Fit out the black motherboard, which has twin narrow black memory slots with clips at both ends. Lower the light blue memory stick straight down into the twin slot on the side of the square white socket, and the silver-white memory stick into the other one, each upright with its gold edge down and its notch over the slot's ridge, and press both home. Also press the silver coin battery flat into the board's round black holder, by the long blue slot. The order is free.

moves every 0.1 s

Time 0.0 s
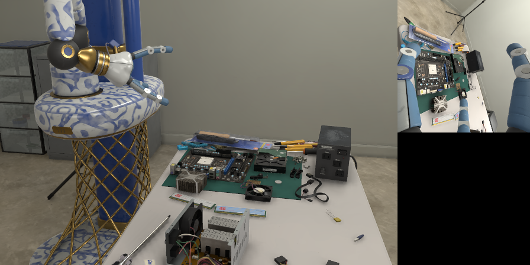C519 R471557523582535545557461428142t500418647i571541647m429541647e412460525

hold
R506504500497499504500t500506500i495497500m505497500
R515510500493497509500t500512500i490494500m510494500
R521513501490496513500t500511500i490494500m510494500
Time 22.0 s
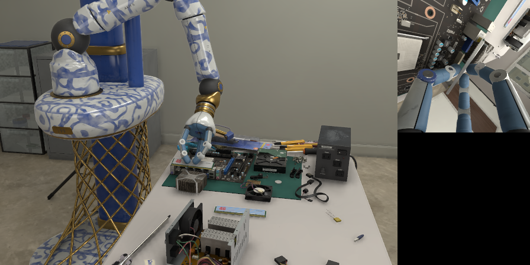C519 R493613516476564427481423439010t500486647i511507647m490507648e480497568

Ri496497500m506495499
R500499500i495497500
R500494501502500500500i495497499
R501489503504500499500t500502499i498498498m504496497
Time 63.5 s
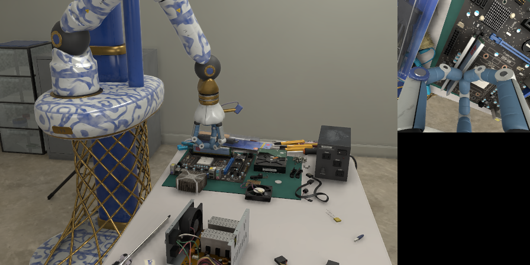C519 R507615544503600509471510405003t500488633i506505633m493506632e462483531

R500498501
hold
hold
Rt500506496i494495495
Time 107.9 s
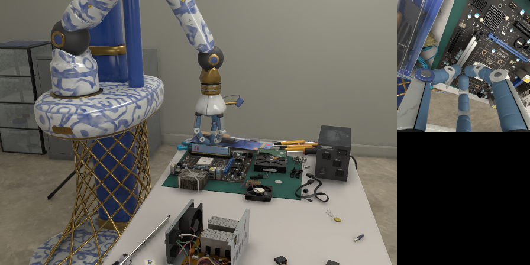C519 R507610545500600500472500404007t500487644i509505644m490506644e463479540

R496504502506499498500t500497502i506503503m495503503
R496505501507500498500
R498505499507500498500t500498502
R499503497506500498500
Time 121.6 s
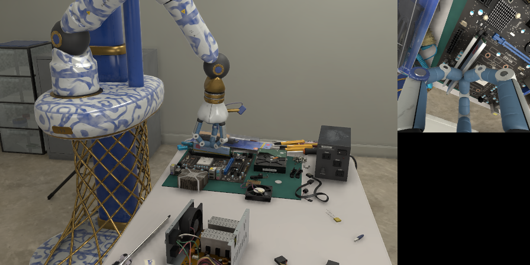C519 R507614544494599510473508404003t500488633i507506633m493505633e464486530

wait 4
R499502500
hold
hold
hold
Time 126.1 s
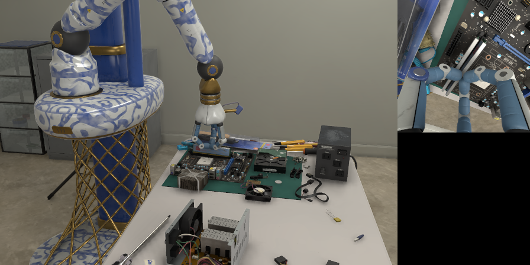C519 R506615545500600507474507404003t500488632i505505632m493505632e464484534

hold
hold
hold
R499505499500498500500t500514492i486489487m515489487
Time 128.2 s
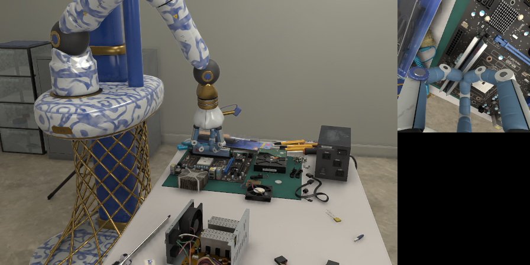C519 R506617544504599516476516404002t500489631i505506631m494506631e461486525

R500510501
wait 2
R500508502t500516490i483487483m518487483
R500505502t500511493i488490489m513491489
R501503502t500504498i495496497m505496497
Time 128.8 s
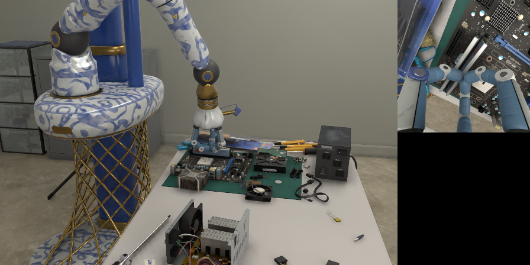C519 R506617544504599516476516404002t500489631i505506632m494506631e461486525

R501501502t500499500i500501500m501500500
Rt500498500i501501500m499501500
Rt500497500i502501500m498501500
R500500501t500496500
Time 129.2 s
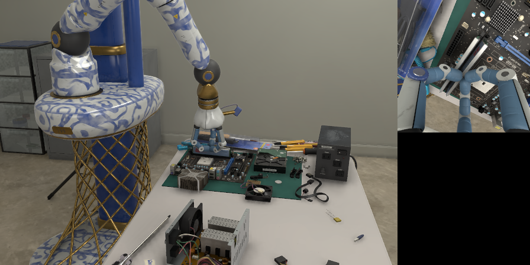C519 R506617545504599516476516404005t500488630i507507632m493507632e461486525

R500499501t500496501
R500497501
R500493500t500496501i502501499m498501499
R500486498500501500500t500492501i511505500m490505500e492492498
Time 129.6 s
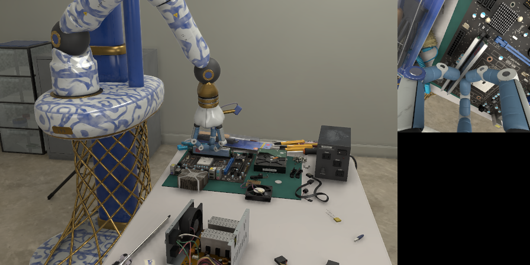C519 R507615545504599516476516404009t500484631i508508632m492508632e460485526

R501481496499502500500t500492501i513505500m488505501e489488500
R501479495498502500500t500495501i510503501m491503501e489486504
R501479496498502500500m495501501e490486505
R501487497
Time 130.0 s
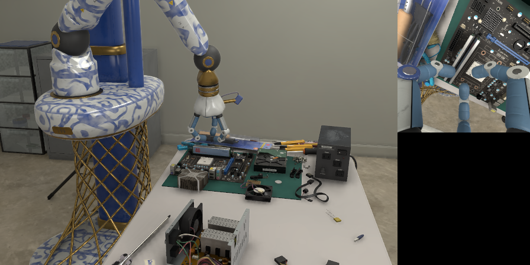C519 R507606543505599513473514405029t500477633i519512632m481512632e456479527

hold
hold
R500500500
hold
Rt500493506i507503506m494503506
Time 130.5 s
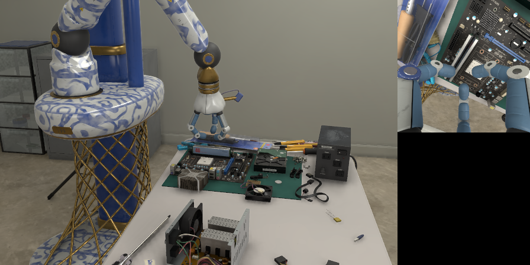C519 R507605543505599513473514405030t500477633i519512632m480512633e455479527

Rt500475515i522512515m478512515
Rt500457515i537521515m463521515
Rt500453508i543525508m457525508
Ri530517501m470517501
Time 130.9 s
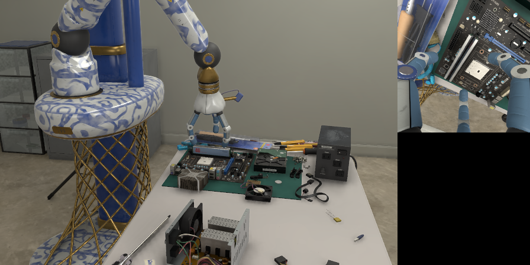C519 R507605543505599513473514405107t500437649i553530649m447530649e455479527

Rt500481497i518511497m482511497
hold
Rt500496499
hold
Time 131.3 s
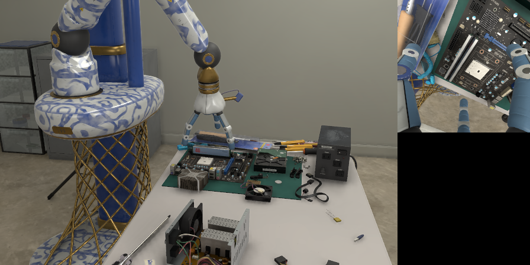C519 R507605543505599513473514405142t500419647i570541647m430541647e455479527

Ri501500500
R502499499499500500500t500506500i497498500m503498500
R510497491498495501500t500512500i492495500m508495500
R520494482497490501500t500512500i489494500m511494500
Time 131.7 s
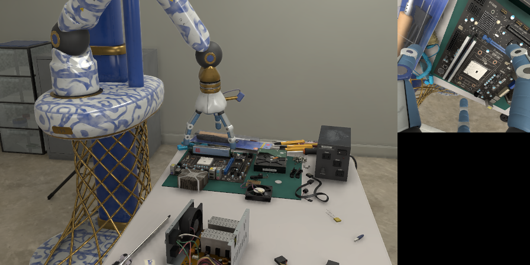C519 R509605541504599512476512404138t500424647i567539647m433539647e456480527

R524494477497489500500t500510500i490494500m510494500
R524494477497489500500t500506500i490494500m510494500
R524493478497489500500t500505500i490494500m510494500
R524493478497489500500t500504500i490494500m510494500
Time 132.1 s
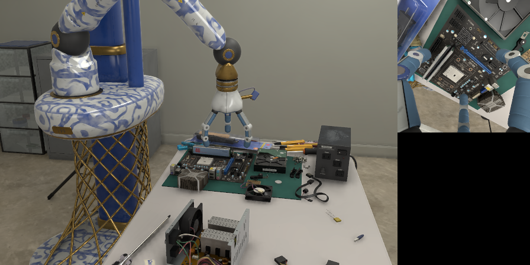C519 R518602532501600509490509401114t500434647i556532647m444532647e458485523

R524494478497489500500t500506500i490494500m510494500
R524496479497489500500t500507500i490494500m510494500
R523500479497491500500t500508500i490494500m510494500
R522503480497493499500t500508500i490494500m510494500
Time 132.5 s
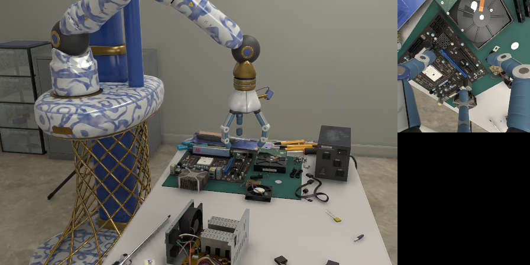C519 R530601521500600504508504400088t500442647i543525647m457525647e463492522

R521506481498495499500t500509500i490494500m510494500
R520507481498496500500t500509500i490494500m511494500
R520508481498496500500t500509500i489494500m511494500e511527496
R521508481499496499500t500511500i489494500m511494500
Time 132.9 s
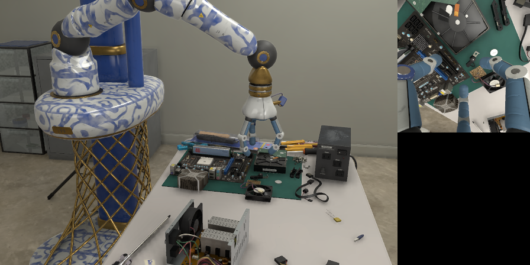C519 R539603513499600502516502401063t500453647i531518647m469518647e468503520

R520508481499496499500t500512500i489494500m511494500
R520508482498496500500t500513500i489494500m511494500
R521509481498496500500t500513500i493496500m505497500
R520508482499496499500t500513500i495497500m505497500
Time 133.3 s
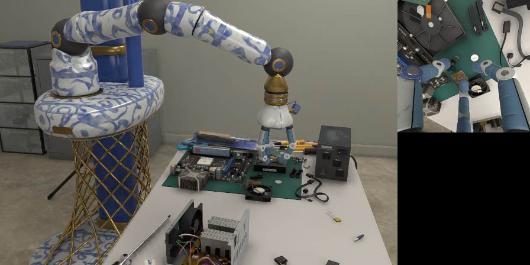C519 R548607504499600500522501402035t500468647i519511647m481511647e474518522

R512505489499497499500t500513500i497498500m503498500
Rt500503498i495497498m506497498
Rt500506497i490494495m511494495
Rt500502499i499499499m501499499
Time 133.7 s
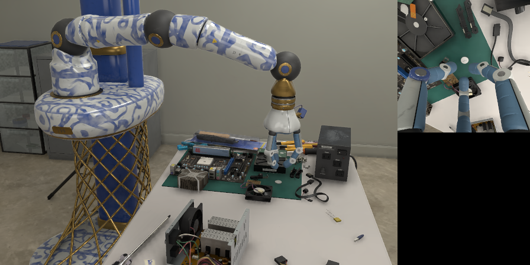C519 R551609501500600500524500403019t500478646i514508645m487508645e476524524

R500501500t500507499i495497498m505497498
R500511499t500510497i492495496m508495496
R500522498t500512495i488493493m512493493
R501522498t500496502i505503503m495503503
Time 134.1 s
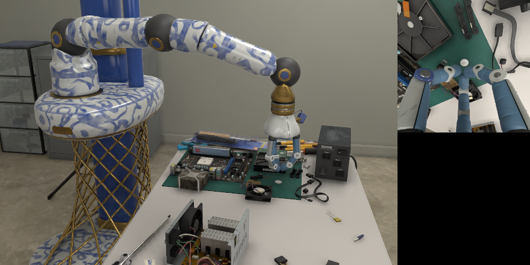C519 R551613501500600500524500403001t500489643i507503642m494503642e477528524

R500516499t500493504i509506505m491506505
R500510500
R500506499m495503502
R500504500
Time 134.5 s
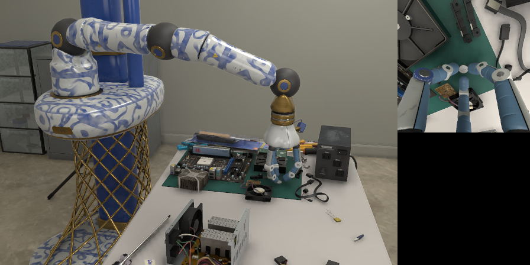C519 R551618501500600500524500403018t500482646i514508646m486508646e477532525

R500501500
hold
hold
R499501500
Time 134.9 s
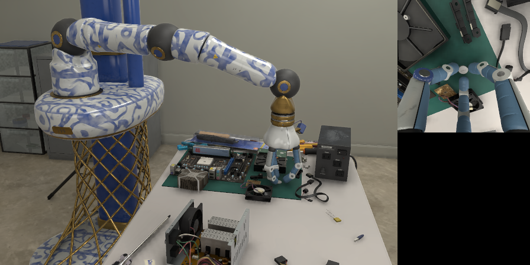C519 R551619501500600500524500403020t500482647i515509647m485509647e477533525

R499502500
hold
hold
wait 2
R500501500
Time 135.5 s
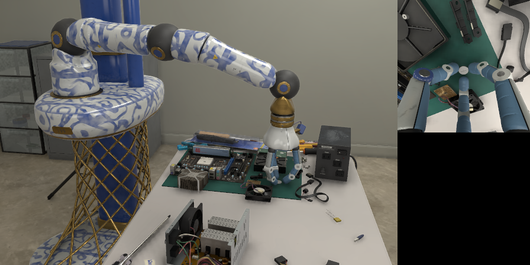C519 R551620501500600500524500403020t500482647i515509647m485509647e477533525

R500502500
hold
hold
R500502499t500505500i496498500m504497500
R499502499
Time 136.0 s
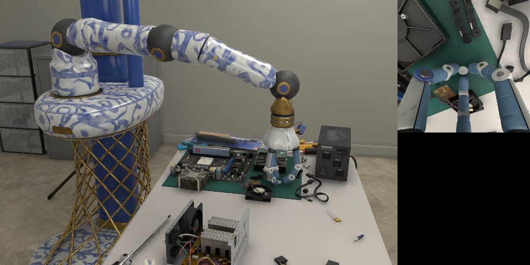C519 R551620500500600500524500403019t500483647i515508647m485508647e478533525

Rt500505500i496498500m505498500
Rt500505500i496498500m505498500
Rt500505500i496498500m505498500
Rt500505500i496498500m502499500
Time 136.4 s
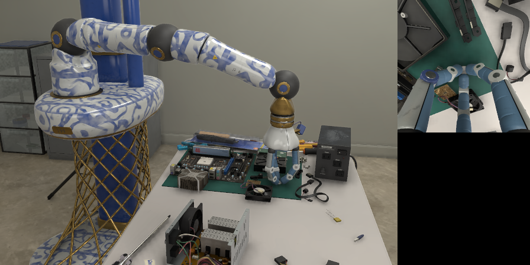C519 R551620500500600500524500403007t500489647i511506647m490506647e477533525

Rt500503499i496498498m504498498
Rt500506497i491495495m509495495
Rt500507496i489493494m512493494
Rt500508496i489493494m512493494
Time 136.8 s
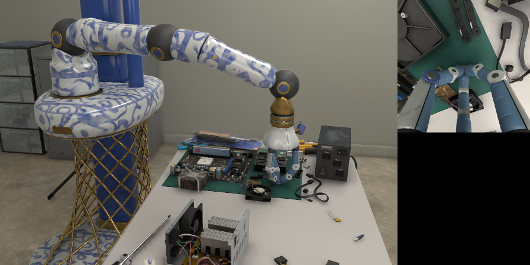C519 R551620500500600499524499403003t500491646i509505646m492505646e477533525

Ri488493494
hold
R500502500i488494493
R499499500
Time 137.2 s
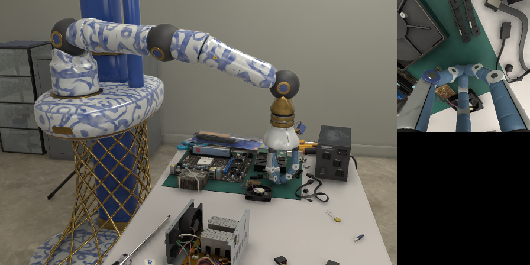C519 R551620500500600499524499403003t500491647i509504647m492504647e477533525

R499493500
R499484500
R498477501
R491475507500497500500
